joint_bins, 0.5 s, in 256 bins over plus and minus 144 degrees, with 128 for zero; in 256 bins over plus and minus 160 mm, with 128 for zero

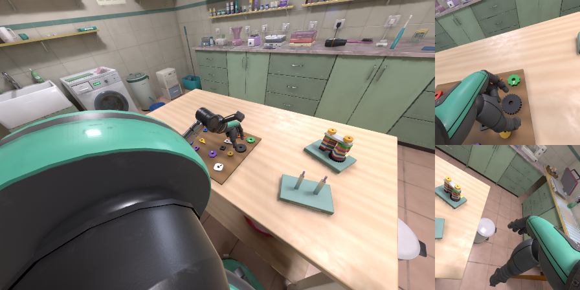R joints 107 47 -63 126 -102 106 -107, 417 -107 1144, 0 0 -100, 100 0 0, 96, tips 15 -12 123, 21 106 124, 4 106 125, -13 107 122, -28 104 102. L joints -17 36 34 125 42 -72 37, 416 433 864, 18 -27 -95, -84 -55 0, 38, tips 15 -9 125, 16 -82 125, 6 -44 73, -10 -41 65, -21 -39 59. Torso joints 234. Base. Head 56 38. Camera 107 72 1291, 35 65 -67, 82 -56 -11

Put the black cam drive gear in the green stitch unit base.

128 128 128 128 128 128 128 255 128 128 128 128 128 128 128 128 128 128 128 128 128 128 128 128 127 128 127 128 129 128 115 128 127 128 128 128 128 128 128 129 128 128 128 128 128 129 128 128 128 128 128 128
